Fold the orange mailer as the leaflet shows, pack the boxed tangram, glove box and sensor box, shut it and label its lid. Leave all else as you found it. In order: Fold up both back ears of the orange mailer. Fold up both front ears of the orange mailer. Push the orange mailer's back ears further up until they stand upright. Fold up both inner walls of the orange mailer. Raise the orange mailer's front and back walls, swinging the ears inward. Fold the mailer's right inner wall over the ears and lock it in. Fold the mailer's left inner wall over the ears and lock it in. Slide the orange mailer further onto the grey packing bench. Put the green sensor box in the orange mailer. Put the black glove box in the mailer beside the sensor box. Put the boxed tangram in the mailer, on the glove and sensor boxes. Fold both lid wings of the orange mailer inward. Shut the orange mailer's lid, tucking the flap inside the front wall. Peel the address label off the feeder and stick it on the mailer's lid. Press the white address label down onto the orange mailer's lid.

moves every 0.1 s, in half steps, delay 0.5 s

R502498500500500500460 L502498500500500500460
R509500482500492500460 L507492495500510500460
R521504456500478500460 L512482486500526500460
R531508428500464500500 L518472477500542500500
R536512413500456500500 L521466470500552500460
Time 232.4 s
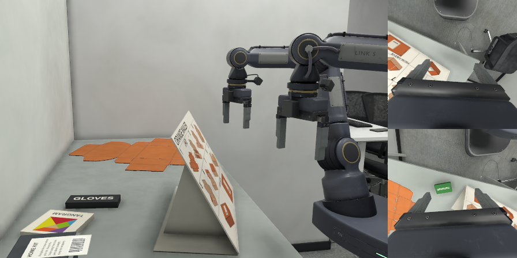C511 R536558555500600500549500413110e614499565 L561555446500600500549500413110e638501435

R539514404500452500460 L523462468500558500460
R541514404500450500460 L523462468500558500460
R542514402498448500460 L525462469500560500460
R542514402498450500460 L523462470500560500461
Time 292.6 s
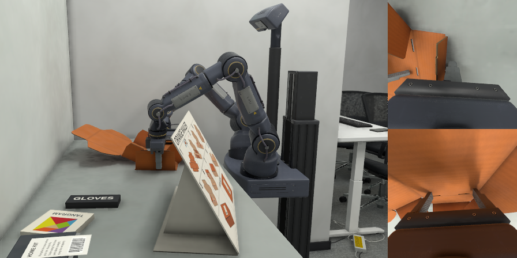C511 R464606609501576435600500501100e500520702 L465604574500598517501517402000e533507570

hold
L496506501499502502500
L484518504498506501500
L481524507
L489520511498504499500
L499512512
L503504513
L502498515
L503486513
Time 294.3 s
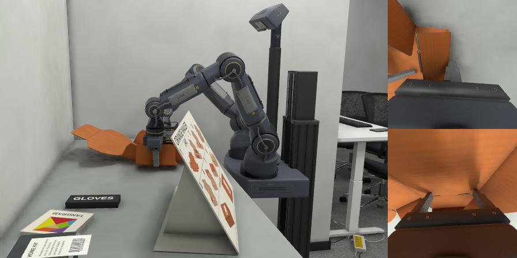C511 R464606609501576435600500501100e500520702 L463600579500599517498517401000e532507572

L491502450500506500500
L476464450496514499500e483508502
L461436475494530500540
L454438502494550500540
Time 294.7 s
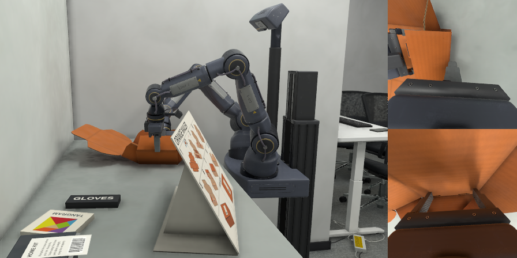C511 R464606609501576435600500501100e500520702 L463589589500597523498523403000e536504573

L449452520494566500540
L453462529496570501540
L456470532498570501540
L462476533498570499540
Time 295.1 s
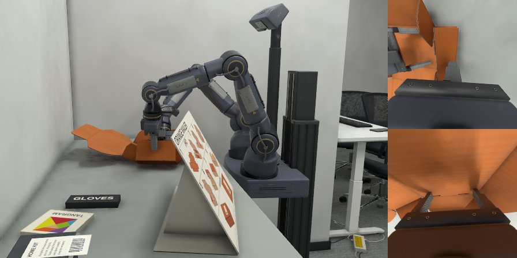C511 R464606609501576435600500501100e500520702 L458584581502598521488522403000e532506573

L468486533498570499540
L473494532500568500540
L477500533502568499540
L478506536503570497535
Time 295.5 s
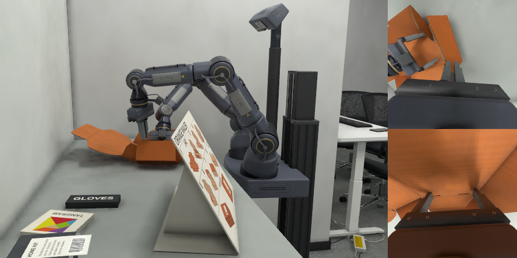C511 R464606609501576435600500501100e500520702 L448575586511598515445518419022e520513577

L480516536503570497500
L481532534503568497500
L487548525503552497500
L494562513501530498500
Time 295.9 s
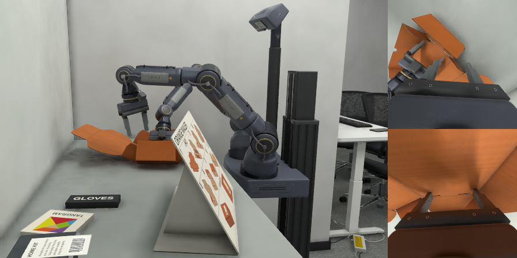C511 R464606609501576435600500501100e500520702 L443573592516598509416519449072e512518581

L501554502
L503526497500500500500
L501506498
hold
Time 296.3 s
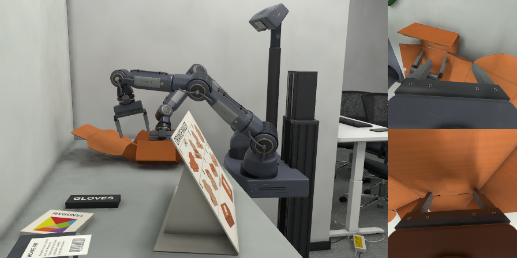C511 R464606609501576435600500501100e500520702 L438579600522598501403522498100e503528588

hold
L511504497
L520508495500500500496
L528500497501500496500
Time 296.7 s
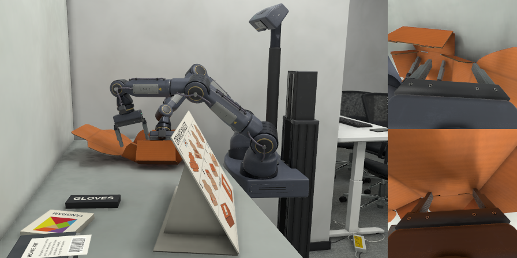C511 R464606609501576435600500501100e500520702 L438586600523597500403523502100e502528588

L529490500500500492488
L535484501501500490500
L541486501501500490480
L548492500501500488500
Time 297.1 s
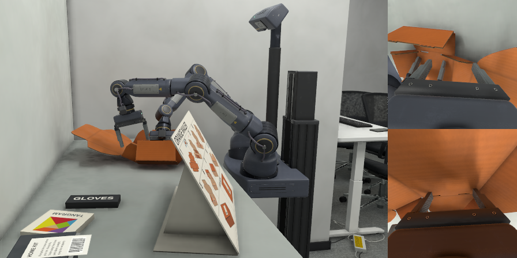C511 R464606609501576435600500501100e500520702 L440588600523597500403523502100e504526587

L548498498499500487500
L544504499499500489500
L542508499500500492500
L540514496
